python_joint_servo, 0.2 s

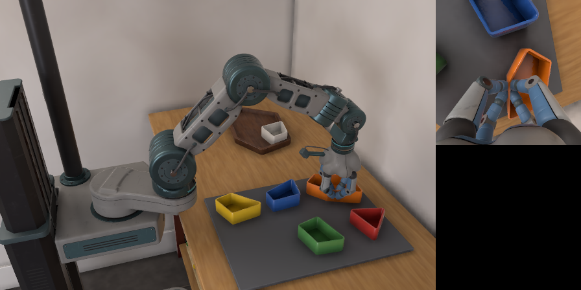R joints 29 -22 36 87 -11 54 -19, 656 -92 48, 4 10 -99, 93 36 8, 5, tips 0 -11 156, 13 0 157, 0 13 157, -11 0 157. Torso joints 533. Base. Camera 108 -991 834, 20 83 -52, 97 -25 -4
arm.servo_j([0.503, -0.385, 0.631, 1.525, -0.186, 0.949, -0.338])
arm.gripper.move(0.005)
arm.move_thumb(0.000, -0.011, 0.156)
arm.move_index(0.013, 0.000, 0.157)
arm.move_middle(0.000, 0.013, 0.157)
arm.move_ring(-0.011, 0.000, 0.157)
torso.move(0.533)
base.move(0.000, 0.000, 0.000)

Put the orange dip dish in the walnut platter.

arm.servo_j([0.503, -0.382, 0.618, 1.521, -0.192, 0.965, -0.333])
arm.gripper.move(0.000)
arm.move_thumb(0.000, 0.012, 0.139)
arm.move_index(-0.024, 0.000, 0.128)
arm.move_middle(0.000, -0.025, 0.126)
arm.move_ring(0.026, 0.000, 0.126)
